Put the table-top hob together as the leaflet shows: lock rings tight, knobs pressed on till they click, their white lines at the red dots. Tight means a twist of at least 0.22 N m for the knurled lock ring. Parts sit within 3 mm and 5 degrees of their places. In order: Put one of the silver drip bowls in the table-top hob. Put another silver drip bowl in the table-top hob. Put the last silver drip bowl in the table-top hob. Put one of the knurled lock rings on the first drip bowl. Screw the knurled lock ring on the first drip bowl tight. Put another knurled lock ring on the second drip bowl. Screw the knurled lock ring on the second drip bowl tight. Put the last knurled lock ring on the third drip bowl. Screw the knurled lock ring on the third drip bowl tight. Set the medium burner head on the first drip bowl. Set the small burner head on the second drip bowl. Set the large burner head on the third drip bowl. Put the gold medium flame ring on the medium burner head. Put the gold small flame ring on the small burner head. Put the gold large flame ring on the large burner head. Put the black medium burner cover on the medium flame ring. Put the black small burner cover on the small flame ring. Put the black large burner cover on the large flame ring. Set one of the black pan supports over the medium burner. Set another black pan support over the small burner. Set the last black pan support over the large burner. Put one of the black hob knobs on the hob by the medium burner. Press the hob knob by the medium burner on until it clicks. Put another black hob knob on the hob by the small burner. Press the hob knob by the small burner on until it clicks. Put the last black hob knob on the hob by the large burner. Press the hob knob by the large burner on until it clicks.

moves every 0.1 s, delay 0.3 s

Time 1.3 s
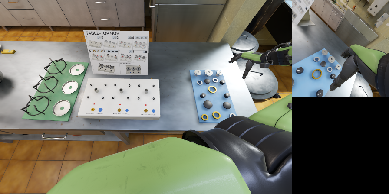C562 R626636368500600500470500595096t515488623i521606624m504606625r487607622e614544293 E483563

hold
E507500
E525499
E551497
E581496
E610494
E635493
E653492
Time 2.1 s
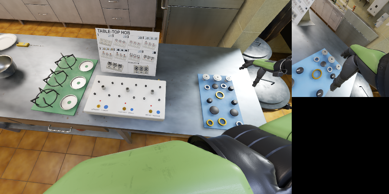C562 R648636344500600500486500599096t515488623i521606624m504606625r487607622e622544273 E493562

E665492
E669492
E666492
E656492
E639493
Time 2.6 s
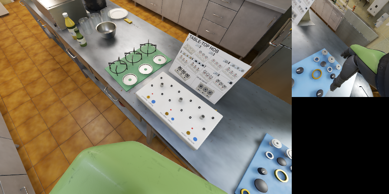C559 R682637205500600500562500579096t515488623i521606624m504606625r487607622e613545173 E539560

E616494
E587495
E555497
hold
hold
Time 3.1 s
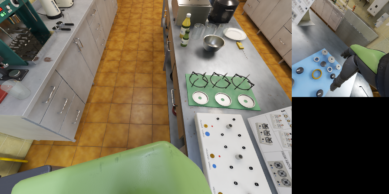C557 R618638092500600500598500519096t515488623i521606624m504606625r487607622e545546113 E580558

hold
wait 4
E492500
E474499
E448499
E419498
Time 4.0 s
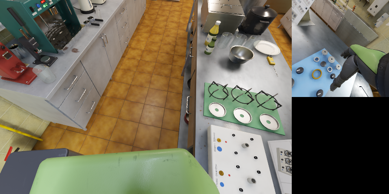C557 R604638081500600500600500509096t515488623i521606624m504606625r487607622e534546109 E586557

E392497
E368496
E349496
E336496
E328496
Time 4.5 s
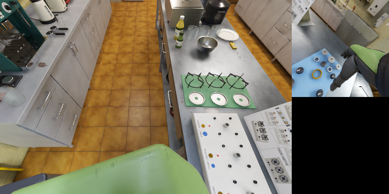C556 R651638127500600500590500544096t515488623i521606624m504606625r487607622e575546129 E565557

E328496
E335496
E347496
E365496
E389497
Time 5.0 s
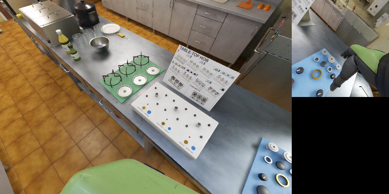C555 R677638282500600500523500597096t515488623i521606624m504606625r487607622e628546224 E514555

E417498
E448499
hold
hold
hold
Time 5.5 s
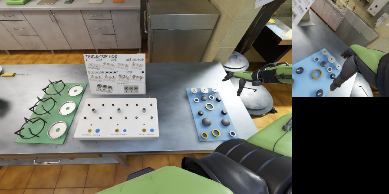C554 R612639378500600500460500592096t515488623i521606624m504606625r487607622e607547302 E478555

hold
hold
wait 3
R501499501501501500500
R502499503503501500500
R503498504506502500500
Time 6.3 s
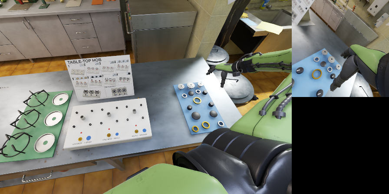C554 R603639384500600500455500589096t515488623i521606624m504606625r487607622e603547308 E474554

R503498506508503500500
R504497507509505500500
R504497509510505500500
R504497511512506500500
R503498512513508500500
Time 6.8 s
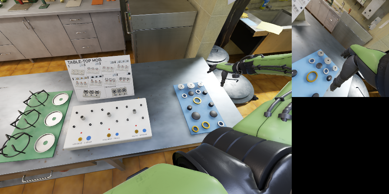C554 R605638388500599511459490591096t515488623i521606624m504606625r487607622e606549304 E474554

R502499512513509500500
R499499513513509500500
R495499514513510500500
R491499515513512501500
R486499515512512502500
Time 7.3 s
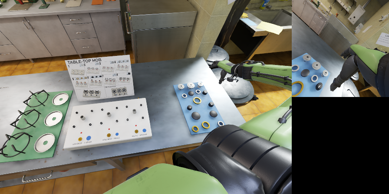C554 R606636395503594533473469591096t515488623i521606624m504606625r487607622e610559296 E474554

R481499516510512502500
R475497517509512503500
R468496518507512503500
R464495518505513504500
R464495516502514504500
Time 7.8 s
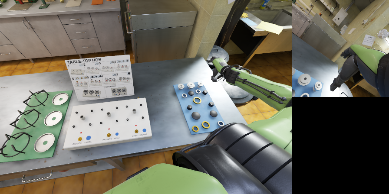C554 R598635403509587549494451587096t515488623i521606624m504606625r487607622e608579291 E474554

R469498512498515504500
R471500508494515504500
R469500504492514505500
R464498501490511505500
R460496499489509505500
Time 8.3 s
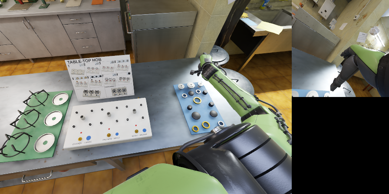C554 R581634410516587546521452585096t515488623i521606624m504606625r487607622e592600296 E474554

R457493497489507506500
R455491495488505506500
R454489493488502506500
R455487492489500505500
R458486491490499505500
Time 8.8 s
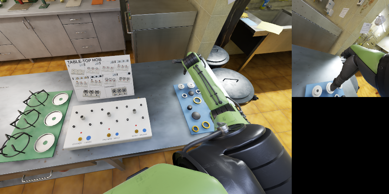C554 R559631408512596525538472588096t515488623i521606624m504606625r487607622e572608306 E474554

R462484492491499505500
R466485492491498504500
R470486492492498503500
R475488492494498503500
R481490494496498502500
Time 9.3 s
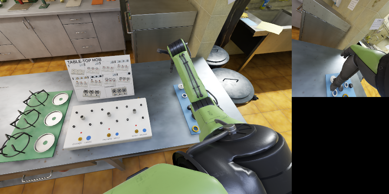C554 R538624403504600508539492592096t515488623i521606624m504606625r487607622e555609315 E474554

R487493496497498502500
R493496498
R497498499
hold
hold
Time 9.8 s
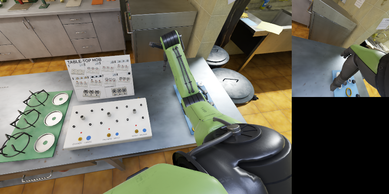C554 R529619399500600500536500593096t515488623i521606624m504606625r487607622e548607318 E474554

hold
R500502500
R500508500e500507500
R500516500e500516500
R500523500e500522500
R500527500e500524498
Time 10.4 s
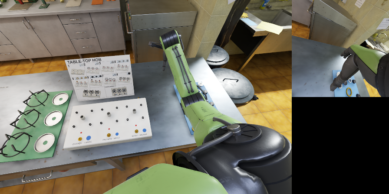C554 R528620399500600500536500593096t515488623i521606624m504606625r487607622e548608317 E474554

R500526500e500523498
R500522500e500521500
R500520500e500521500
R499520500e500521500
R500520500e500520501
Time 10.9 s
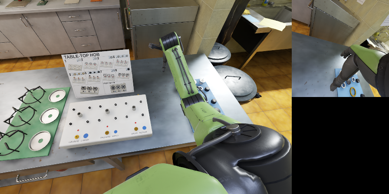C554 R528622399500600500536500593096t515488623i521606624m504606625r487607622e548608317 E474554

R500520500e500520500
R500518500e500519501
R500513500e499518503
hold
hold
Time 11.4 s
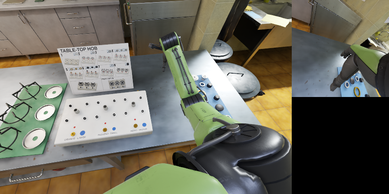C554 R528621399500600500536500593096t515488623i521606624m504606625r487607622e548608317 E474554

R500500499
hold
hold
hold
Ri499500500m500493500r500499500
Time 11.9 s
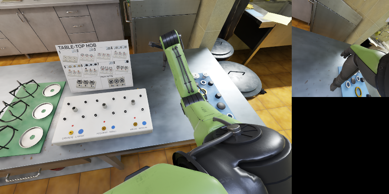C554 R529620399500600500536500593096t515488623i521606624m504606625r487607622e548608317 E474554

Ri497500500m500467494r500480501
Ri495500500m501445473r501448487
Ri495500500m502450457r502438457
Rm502473461r502459447
Rr502487462
Rm500497492r501498487
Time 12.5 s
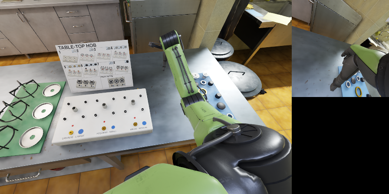C554 R528620399500600500536500593079t515488623i517605624m505559609r488567616e548608317 E474554

Rm500499495r500500495
Rm500500496 B499500501
B493500508
B481500522
R499498498 B466499539
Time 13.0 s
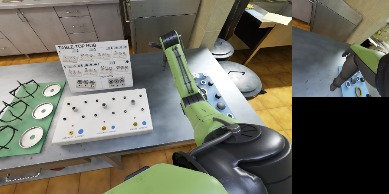C554 R528620399500600500536500593072t515488623i515605624m506543575r490540567e548608317 E474554

B454498553
B445497563
R500498498 B440496569
B438496571
R500501501 B440496568
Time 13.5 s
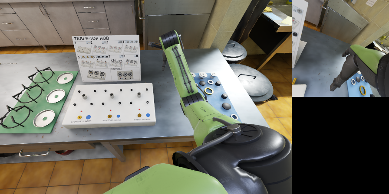C554 R528620399500600500536500593072t515488623i515605624m506544574r490540566e548607318 E474554

B444497562
B453497553
R500501501 B464498540
B478499524
R500503504 B491499509
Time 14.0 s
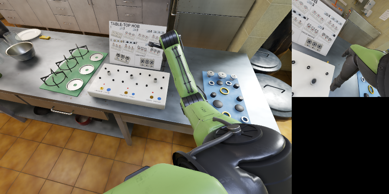C554 R528619400500600500536500593072t515488623i515605624m506544574r490540566e547608318 E474554

R501502503 B505500509
B516500520
R497501502 B526500535
B534501549
R497501502 B542502561
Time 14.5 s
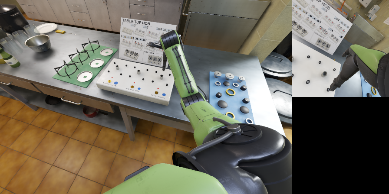C554 R528620400500600501536500593072t515488623i515605624m506544574r490540566e546608318 E474554

B549503569
R498500501 B554503573
B556504577
B556504578
B556504577
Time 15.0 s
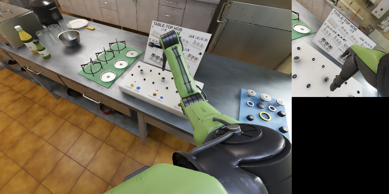C554 R528620399499600500536500593072t515488623i515605624m506544574r490540566e547607318 E474554

B553504571
B548503565
B541503556
B533502545
R501498497 B524501531
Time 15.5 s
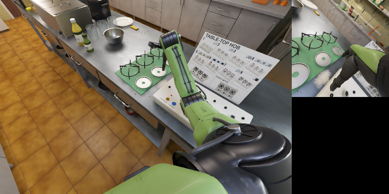C554 R528620399500600500536500593072t515488623i515605624m506544574r490540566e547607317 E474554

B514501517
R503499498
hold
hold
hold
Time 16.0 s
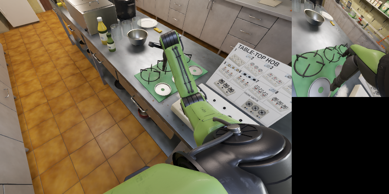C554 R529620399500600500536500593072t515488623i515605624m506544574r490540566e548607317 E474554

hold
hold
hold
hold
R504510497500501500500t500505502i500489502 B500500500
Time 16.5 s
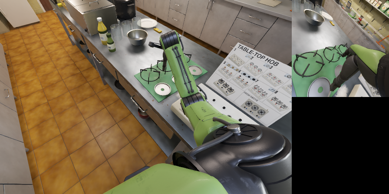C554 R528620399500600500536500593072t515488623i515605624m506544574r490540566e548607317 E474554

R507522496500502500500t500512501i500482498
R507535496i500484496
R505542497t500511499i500488487
R502548498500498500500t500510494i501489485
R499549500500495500500t500512487i501490488
